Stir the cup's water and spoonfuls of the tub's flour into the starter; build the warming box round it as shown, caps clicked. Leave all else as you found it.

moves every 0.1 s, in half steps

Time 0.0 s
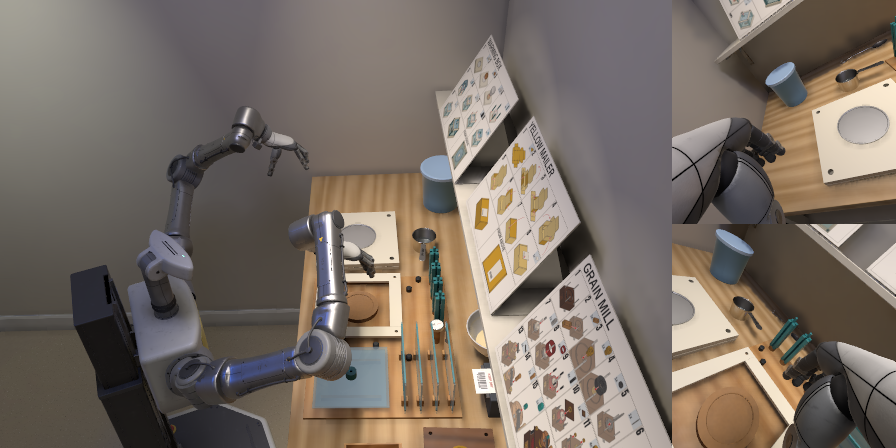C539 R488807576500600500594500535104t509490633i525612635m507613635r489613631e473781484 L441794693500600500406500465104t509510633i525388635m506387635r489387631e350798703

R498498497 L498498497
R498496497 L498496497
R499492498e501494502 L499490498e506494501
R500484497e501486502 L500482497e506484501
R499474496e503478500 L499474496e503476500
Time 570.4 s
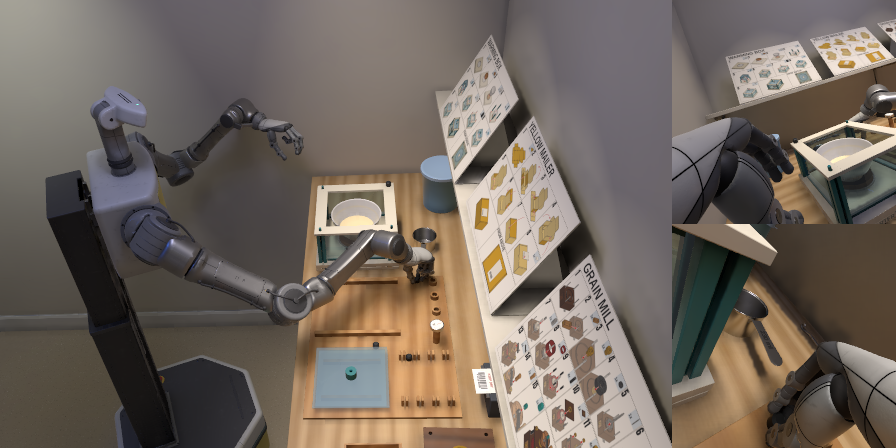C539 R542848614504600502587496549011t515530636i526557636m507558636r489543571e448805548 L441795721537583458411544509040t514477634i526421635m507421635r489457571e331819740

Rt502517496i498495498m500496497r500500497
Rt502519495i498494498m500494497
Rt502518495r500500497
Rt502518495i498493497r500500497
Rt502517495r500500497
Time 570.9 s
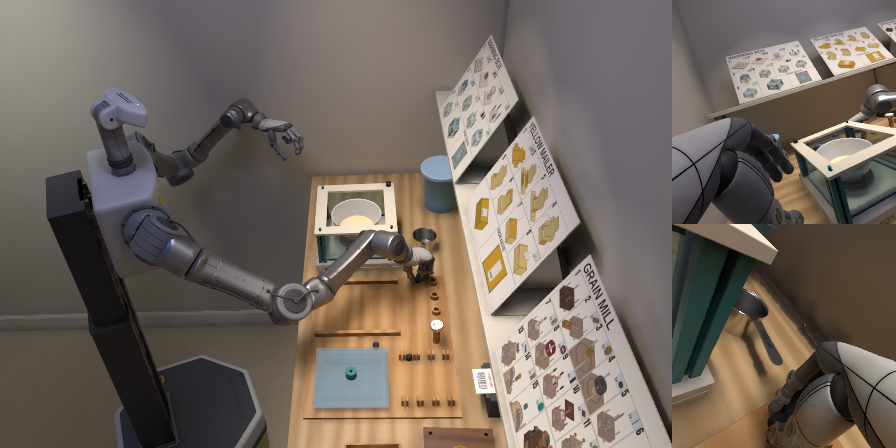C539 R542848614504600502587496549010t515532635i525557636m507558635r489543567e448805548 L441795721537583458411544509040t514477634i526421635m507421635r489457571e331819740

Rt502517495r500500497
R500500500t502517495r500501497
R500486500t502517496r500501497
R497466500502500499500t501517496m499493497r500501497
R492446499t501516496
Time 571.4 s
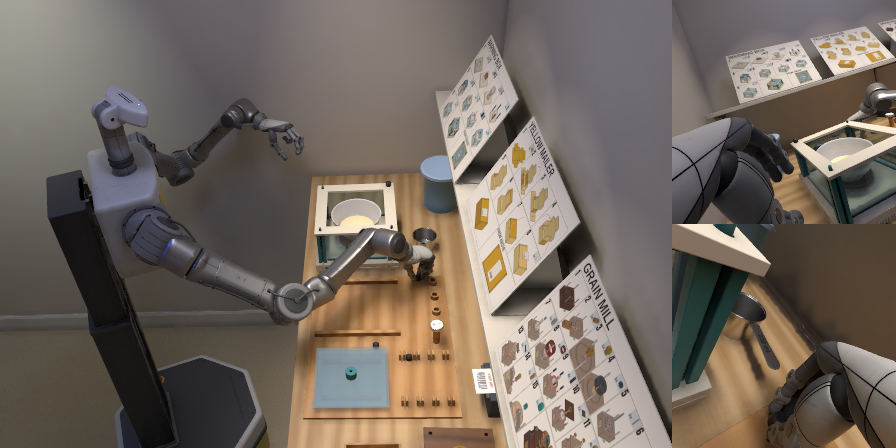C539 R542845614504600502587495549009t515533635i525558636m507559636r489544562e448804547 L442796721537583458411544509040t514477634i526421635m507421635r489457571e331819740

R486432501500496500500t501516496r500501498
R472418506500492500500t501516496
R460410511500488500500t501516496r500502499
R451408515500486500500t501516496
R442412520501488502500t501516495
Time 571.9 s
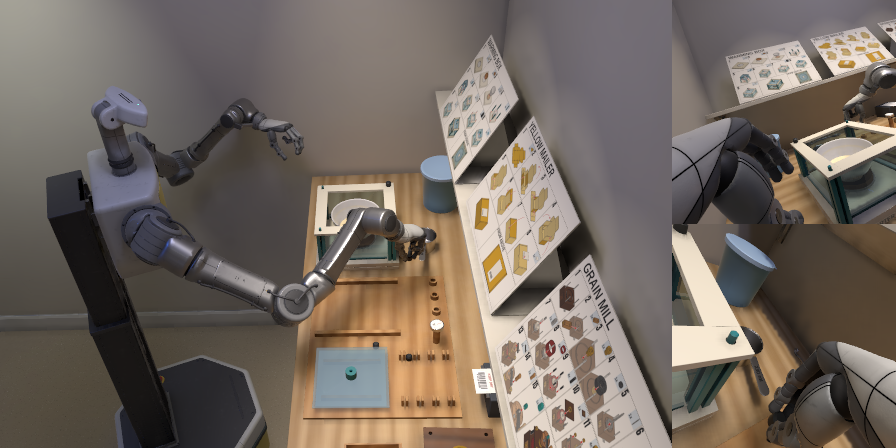C539 R534824617505600503583494555009t516533635i525558636m506559636r489546560e450799541 L441795721537583458411544509040t514477634i526421635m507421635r489457571e331819740

R434418529500488503500t501516495
R430426537500486503500t500516495e514474502
R430438550500486503500t500516496
R429448558500486503500t500516496
R427460569501486502500t500516496
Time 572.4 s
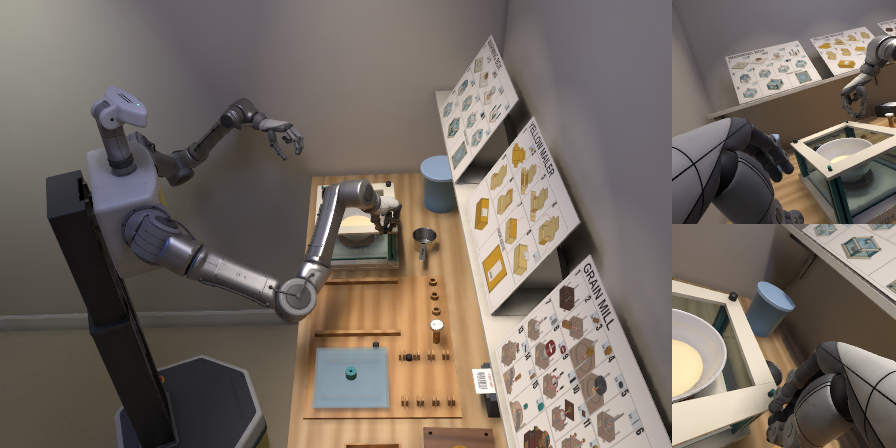C539 R516806628504600503576495565009t516533635i525558636m506559636r489547560e453794542 L441795720537583458411544509040t514477634i526421635m507421635r489457571e331819740

R431468577500488500500t500516496
R431476581498488501500t500516496
R434482582500488503500t500516495
R435486583501488502500t500516495
R437486585500488500500t500516495
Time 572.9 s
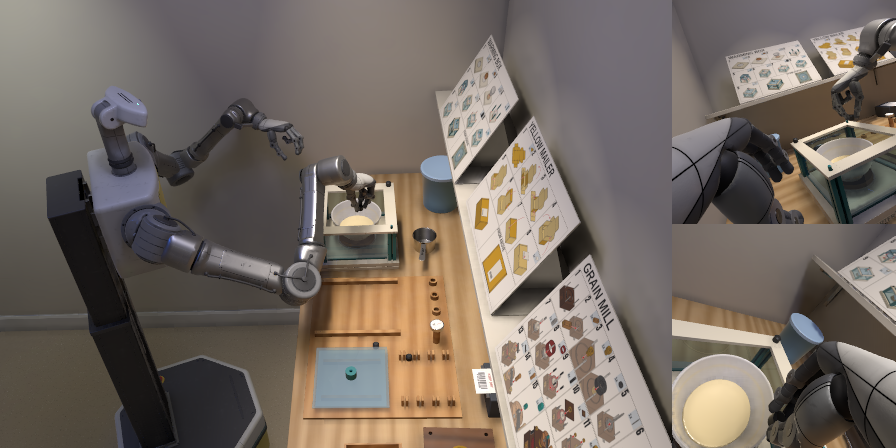C539 R498800651504600504568495573009t516533635i525558636m506559636r489547560e455794557 L441795721537583458411544509040t514477634i526421635m507421635r489457571e331819740

R437488582500488500500t499515496
R437488582501488502500t499515496
R435492583501488502500t499515496
R437496582502488499500t499516496
R437504579502488499500t499516496
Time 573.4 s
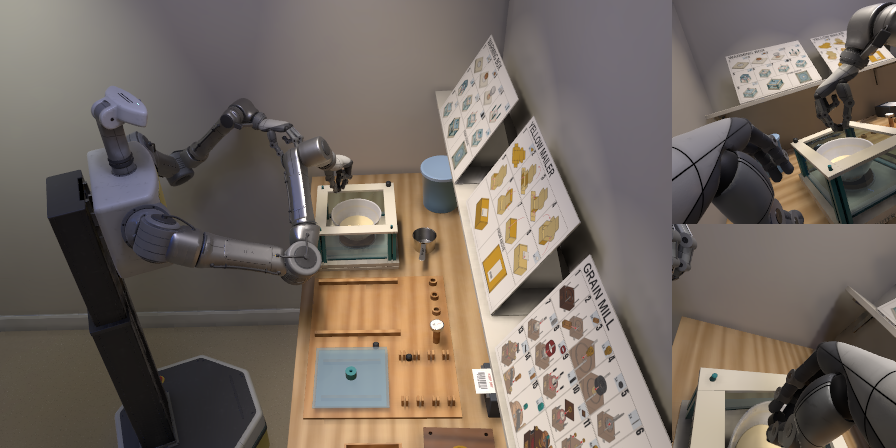C539 R483798672503600503561496579009t516533635i525558636m506559636r489547560e454792576 L441795721537583458411544509040t514477634i526421635m507421635r489457571e331819740

R439514575501488502500t499516496i499493498
R451520564501490502500t499516496
R461526551502492499500t499515495
R473524534502494499500t499515496i498493497
R482518519503494500500t498515496
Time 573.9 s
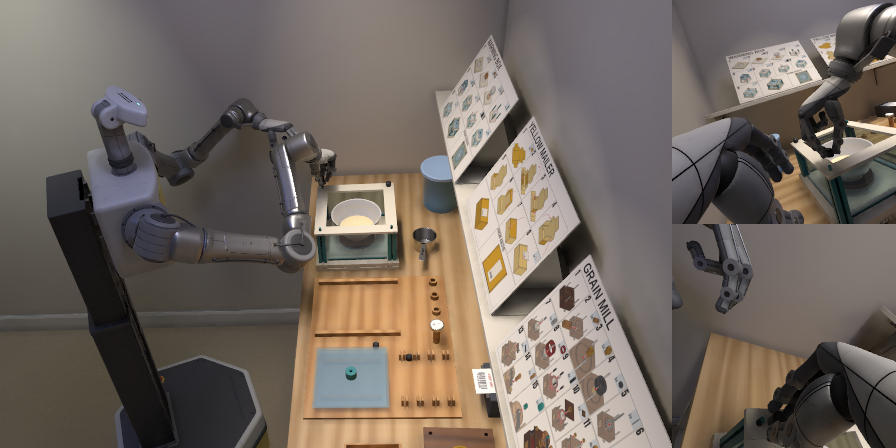C539 R469804692503600504553496585009t516533635i526557636m506559636r489547560e450794589 L441795721537583458411544509040t514477634i526421635m507421635r489457571e331819740

R491508507t498515496
Rt498515496
R498498497t498515496
Rt498515496
Rt498515496
